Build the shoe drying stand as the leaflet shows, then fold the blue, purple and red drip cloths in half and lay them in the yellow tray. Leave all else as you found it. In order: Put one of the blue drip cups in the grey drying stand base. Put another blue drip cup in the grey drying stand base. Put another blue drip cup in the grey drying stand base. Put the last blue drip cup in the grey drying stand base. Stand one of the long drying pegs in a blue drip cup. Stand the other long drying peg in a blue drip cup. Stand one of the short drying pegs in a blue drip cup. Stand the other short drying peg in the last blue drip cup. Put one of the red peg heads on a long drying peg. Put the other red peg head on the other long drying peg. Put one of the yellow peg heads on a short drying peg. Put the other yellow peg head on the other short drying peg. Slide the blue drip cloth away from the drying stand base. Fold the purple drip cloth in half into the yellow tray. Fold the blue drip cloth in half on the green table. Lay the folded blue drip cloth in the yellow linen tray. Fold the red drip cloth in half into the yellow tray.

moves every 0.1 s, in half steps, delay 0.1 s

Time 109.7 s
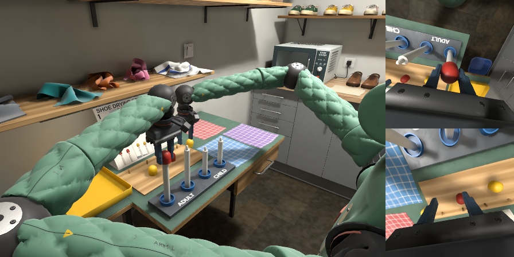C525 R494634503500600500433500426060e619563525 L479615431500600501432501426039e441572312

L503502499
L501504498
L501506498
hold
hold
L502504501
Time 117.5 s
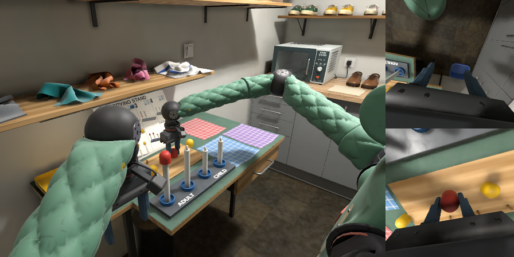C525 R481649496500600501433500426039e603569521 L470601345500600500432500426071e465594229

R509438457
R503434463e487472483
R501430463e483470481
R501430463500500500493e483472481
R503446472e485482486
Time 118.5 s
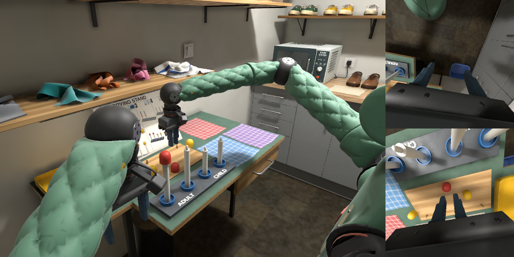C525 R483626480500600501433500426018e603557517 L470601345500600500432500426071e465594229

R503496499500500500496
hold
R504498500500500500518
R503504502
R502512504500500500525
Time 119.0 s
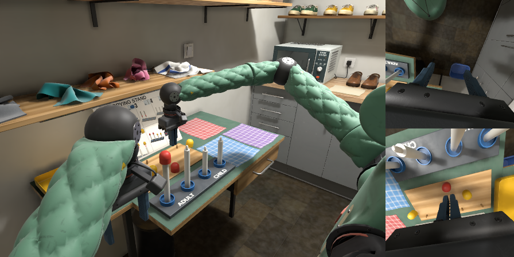C525 R483625480500600501433501426004e603557516 L470601345500600500432500426071e465594229

R502526508
R503540511499500502511
R504550514
R504554516500500500512e485530505
R504554514e486526504
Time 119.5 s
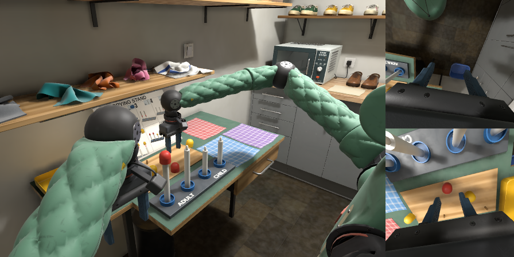C525 R483635482500600500433500426044e603562519 L470601345500600500432500426071e465594229

R504554514
R503548511
R503540506
R503532502
R503530499500500500503
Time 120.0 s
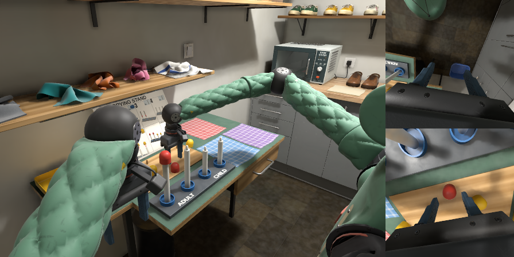C525 R483649486500600500433500426056e602568520 L470601345500600500432500426071e465594229

R503526499
R502526501
R502526501
R503526499e485516498
R503520499e486510496
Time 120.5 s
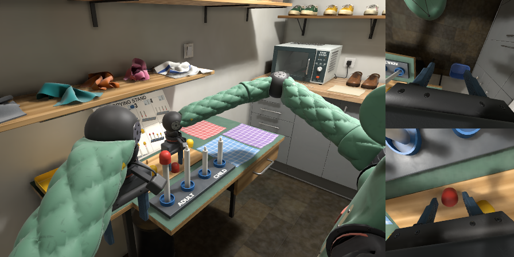C525 R483658486500600500433501426059e601573521 L470601345500600500432500426071e465594229

R503512499
R503506499
hold
hold
hold
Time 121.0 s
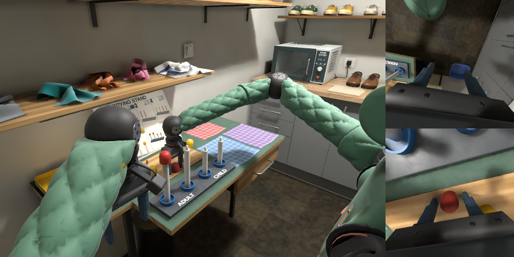C525 R483662486500600500433501426059e600574521 L470601345500600500432500426071e465594229

hold
R502496501
hold
hold
R502498501499500502495
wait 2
R503496499500500500495
hold
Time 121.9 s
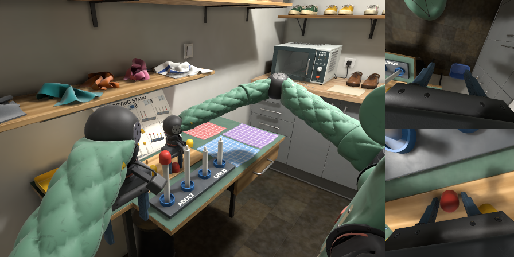C525 R483662486500600500433500426054e600574521 L470601345500600500432500426071e465594229

R503496499500500500495
hold
R502498501500500500495
hold
R503498499500500500495
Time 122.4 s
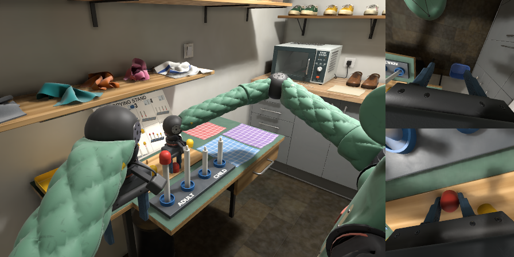C525 R483661486500600500433500426039e600574521 L470601345500600500432500426071e465594229

hold
R503498499500500500495
hold
R503498499500500500504
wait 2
R502488501
R502478501
R504474500
R504474500
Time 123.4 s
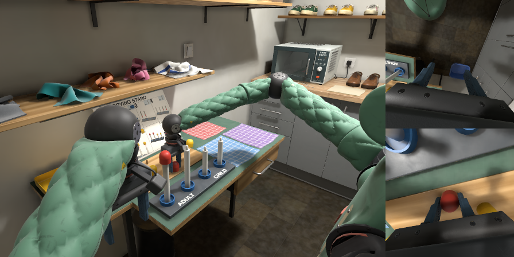C525 R482659486500600500433500426039e600573521 L470602345500600500432500426071e465594229

R503474499
R503476499
R502486501
hold
hold
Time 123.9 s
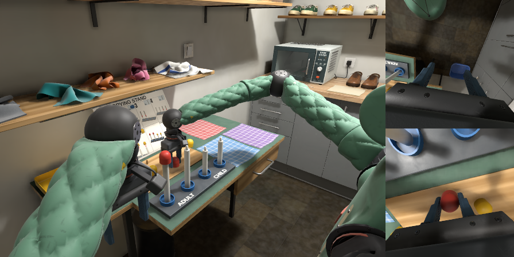C525 R483654486500600500433500426039e601571521 L470601345500600500432500426071e465594229

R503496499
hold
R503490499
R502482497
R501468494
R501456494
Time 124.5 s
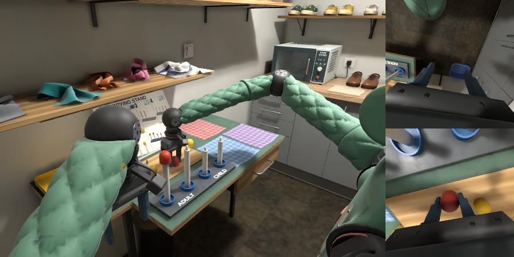C525 R483653486500600500433500426039e601570521 L470601345500600500432500426071e465594229

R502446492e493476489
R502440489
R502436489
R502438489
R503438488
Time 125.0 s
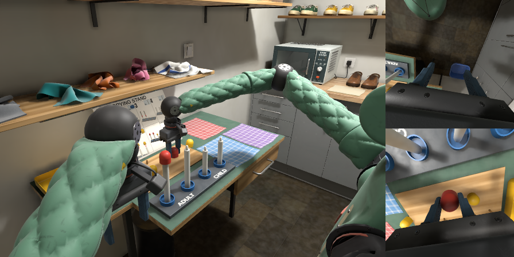C525 R482639483500600500433500426038e602563519 L470601345500600500432500426071e465594229

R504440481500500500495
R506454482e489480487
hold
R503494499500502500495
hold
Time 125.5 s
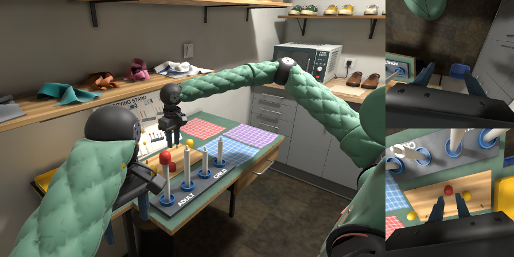C525 R483626479500600500433500426028e603557517 L470601345500600500432500426071e465594229

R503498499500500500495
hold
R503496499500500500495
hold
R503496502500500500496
